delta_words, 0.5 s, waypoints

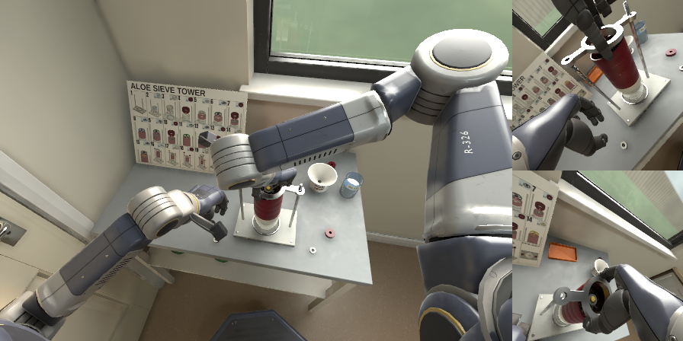R 30 458 315, -1 100 2, 64 -1 77, 69, tips 14 6 125, 23 93 126, 6 88 125, -10 43 56, -22 42 51. L -107 550 278, 0 100 0, -42 0 -91, 22, tips 15 -28 124, 24 -65 125, 7 -65 125, -10 -40 66, -22 -39 60. Base. Head -5 52. Camera 683, 0 78 62, 100 0 0

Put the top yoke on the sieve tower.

R up 10 tipaway 0 open 10t500494500i500507500m500506500r500500500l500500500 L right 0t500500500i500501500m500500500r500500500l500500500 B500500500
